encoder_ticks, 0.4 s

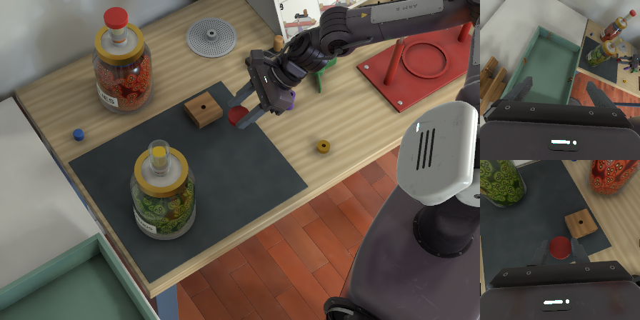R joints 94 72 -119 104 -26 10 -109, 531 -240 54, 41 53 -74, 79 -61 -1, 44. L joints 92 142 -48 135 -76 47 -78, 262 417 354, 63 -27 -73, -13 -96 24, 110. Torso joints 751. Base. Camera 42 554 1433, 26 -44 -86, -82 -57 4
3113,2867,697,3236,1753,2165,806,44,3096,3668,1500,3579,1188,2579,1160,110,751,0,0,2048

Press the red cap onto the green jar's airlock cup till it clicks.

3202,2868,764,3375,1639,2063,971,34,3095,3667,1500,3578,1188,2579,1161,110,751,0,0,2048
